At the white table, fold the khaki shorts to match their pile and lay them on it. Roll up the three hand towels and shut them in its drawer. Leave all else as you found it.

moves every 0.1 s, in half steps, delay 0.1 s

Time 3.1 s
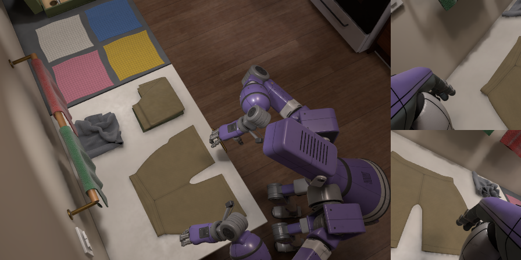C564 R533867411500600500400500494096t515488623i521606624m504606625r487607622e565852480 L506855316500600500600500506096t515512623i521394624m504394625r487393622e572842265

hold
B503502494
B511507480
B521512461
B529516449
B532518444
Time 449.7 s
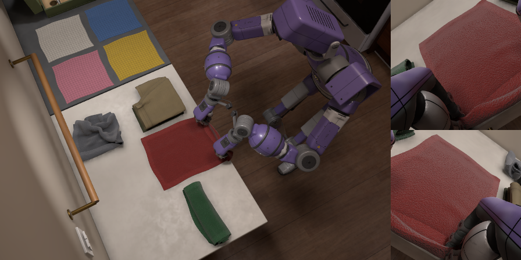C564 R513896452523597508414525455000t517538625i523553626m504552625r487547621e531845535 L531896417520597514586476545000t515465626i521449626m503450624r487453621e611867397

R489502495514500474500e494484463 L488502493515500473500
R489502495515500473500 L489502495515500473500
R488502493515500473500 L489502495513500472500
R488502493514500474500 L488502493514500474500
R488504493512500475500 L488502493513500477500
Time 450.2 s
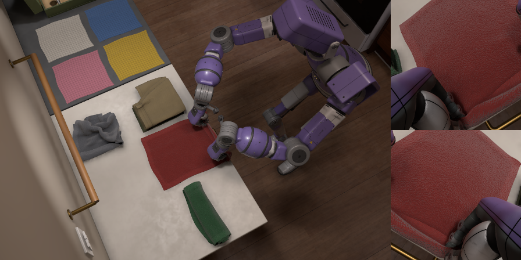C564 R511896451547586521424551460000t516538625i523553626m504552625r487547621e530842523 L529896416544586527576449540000t515465626i521449626m503451624r487453621e599860401

R488504493512500478500 L488502493512500478500
R487502494509500482500 L487504494508500480500e462460516
R483502492509500484500 L483504492507500486500e463456513
R482502491507500488500 L481502489507500488500e466458518
R483504490504500492500 L482502488504500492500
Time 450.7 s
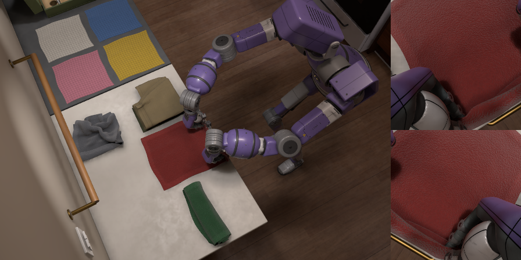C564 R508896449561575528434567465000t516538625i523552626m504552625r487547621e533839509 L526896414557574534566433534000t515465626i521449626m503451624r487453621e589850406

R484504491504500495500 L483502490503500493500
R486502493503500498500 L487502494
R489502495502500499500 L491502497
L495502496500500500500
L499500498
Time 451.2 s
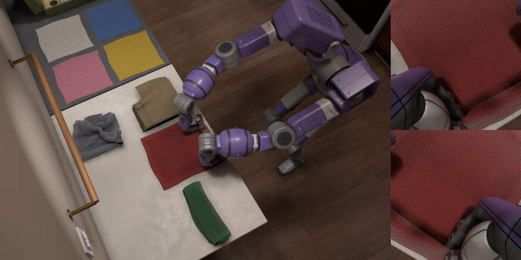C564 R505897447563572529436569467000t516538625i523552626m504552625r487547621e535838501 L523897412560572535564431533000t515465626i521449626m503451624r487453621e584844411

hold
hold
R500500500
hold
R497498499496500508500t501525489i497486494m500495498r500503501 L500500500496500508500t503470488i498514494m501503498r500497501
R497496499490500521500t500506496i498502498m500507500r500509501 L499498498489500519500t502490495i500495500m501490500r500491501
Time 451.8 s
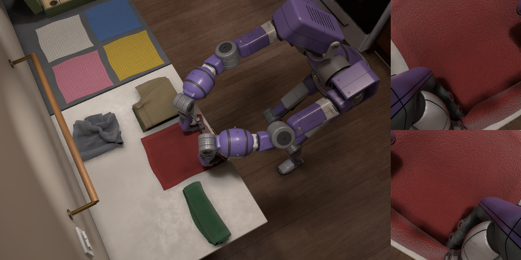C564 R504897447560576527433565465000t516538625i523553626m504552625r487549622e534838503 L523897412557575533567434535000t514464626i519449626m504450624r487451622e585846409

R497496499486500529500t499486500i500517500m500517501r498527502 L499496498484500530500t501511498i501482500m500480501r498474502
R497496499482500531500t499480500i499520500m500521501r500525500 L497494499483500533500t501518499i502478500m500477501r499475500
R496496498482500531500t499476501i498521499m500518500 L496496498485498532500t500522500i501479498m500483501r501482499
R496496498482500531500t500488500i498510499m500509500e490502557 L493496497483500533500t500512500i500490499
R496494498482500531500t500497500i499503500m500503500 L493496497482500531500t500503500
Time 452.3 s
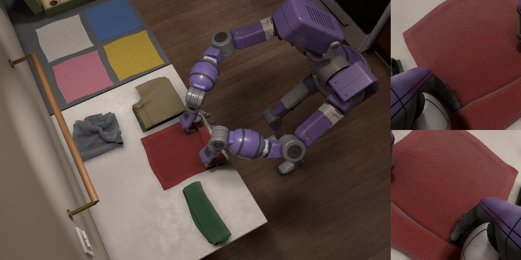C564 R502896446537591516419540458044t515517624i521577625m504576625r487575622e530841520 L521896411534592522581460542043t515483624i521424625m504425625r487425622e598856400

R496494498482500531500 L496494498484500530500
R495498496485500527500 L496496498486500529500
R492502496487500523500i500499500m500499500 L493500497488500525500i500501500
R491504494488500522500 L489504495488500522500e524512489
R491504494488500522500 L489504495488500522500e522510490
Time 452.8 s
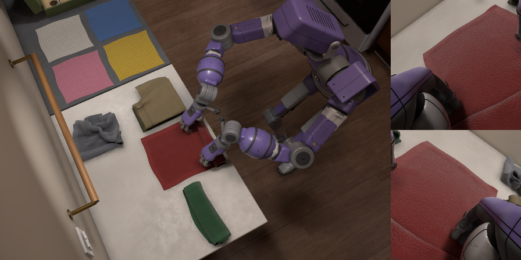C564 R499896444511599502412510454042t515518624i521576626m504575625r487575622e530843529 L518896410507599508588490546042t515482624i521425625m504424625r488424622e606861396

R491502497488500522500 L491502494488500522500
R491502497488500522500 L492504496490500521500
R491502497488500522500 L491504497490500521500
R492504496489500519500 L491502497489500519500
R494502494491500516500 L493500497491500516500
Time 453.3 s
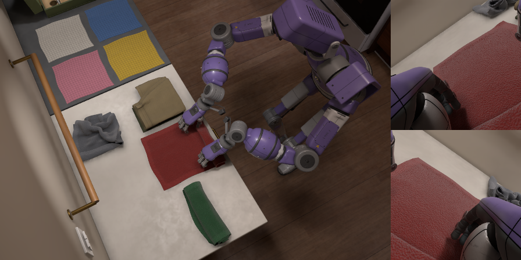C564 R496897443491599491412488454042t515518624i521575626m504575625r487575622e531846534 L514897408488599498588512546042t515482624i521425625m504424625r488424622e612865394

L499502498496500508500
hold
hold
L499500498
R501494502 L500494500
R502488503499500503500 L503488501499500503500
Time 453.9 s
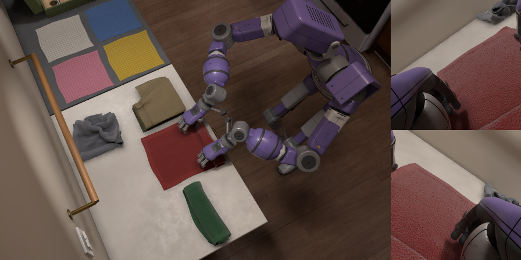C564 R496897443489599490412486454042t515518624i521575626m504575625r487575622e531847535 L514897408486599496588514546042t515482624i521425625m504424625r488424622e613866394

R502486503e496490505 L504486502
R504486502498500504500e496490505 L504486502499500503500
R503486501 L503484501498500504500
R503486501498500501500 L503486501
R503490501 L501492502
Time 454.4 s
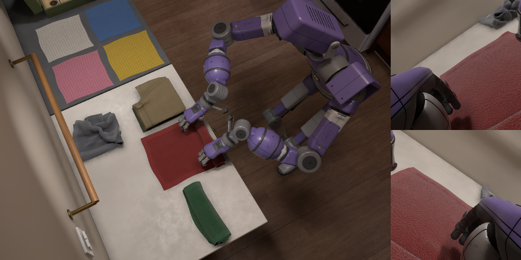C564 R497893443487599489413483454042t515518624i521575626m504575625r487575622e531845536 L515893408483598495587517546042t515482624i521425625m504424625r488424622e614866393

hold
hold
R505500504 L507500503
R512500507502500499500 L514500507501500497500
R518500509502500496500 L522500512502500496500
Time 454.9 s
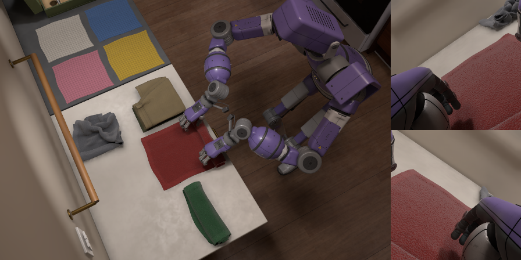C564 R498892444487599489413483454042t515518624i521575626m504575625r487575622e531845537 L517892409484599495587517546042t515482624i521425625m504424625r488424622e614866393

R522500512502500496500 L524500515502500496500
R526500514502500496500 L527500515502500496500
R528500513502500496500 L529500514502500496500e512498492
R526500514502500496500 L529500514502500496500
R526500514502500496500 L526500514502500496500
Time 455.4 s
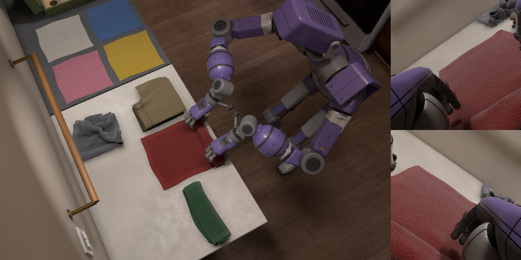C564 R506892448491599491412488454042t515518624i521575626m504575625r487575622e531845540 L525892413487599498588512546042t515482624i521425625m504424625r488424622e617866392

R524504515502500496500 L526504514501500494500
R525508512502500496500 L525506512502500496500
R520516508502500496500 L519516511502500496500
R513524506e501504504 L513524508
R508526504 L508528504
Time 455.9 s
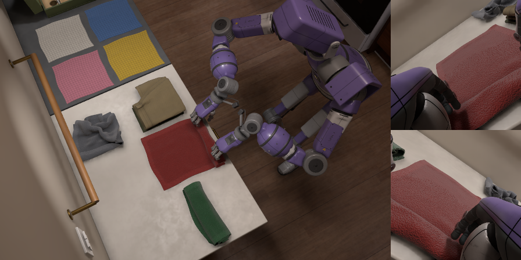C564 R511896451493600493412491454042t515518624i521575626m504575625r487575622e532847542 L530896416490600499588509546042t515482624i521425625m504424625r488424622e620868392

R501522502 L503524501
R500518500 L500516500
R500514500 L500512500
L500508500
Rm500501500
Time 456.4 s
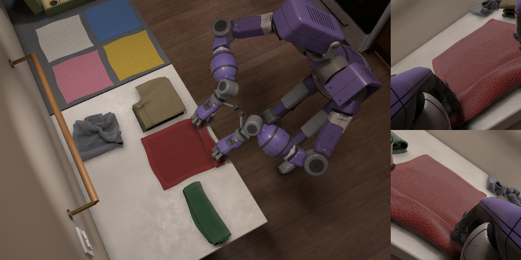C564 R511899451493599493412490454042t515518624i521575626m504575625r487575622e532848542 L530899416490599499588510546042t515482624i521425625m504424625r488424622e622870392

hold
Li500500501m500501500
R500502500r501501500
R505502504 L504502502
R511504505498500501500i501500500 L509502506498500501500
R514506507495500511500i501500499 L514506507493500512500
R517510510490500521500 L517510508488500525500
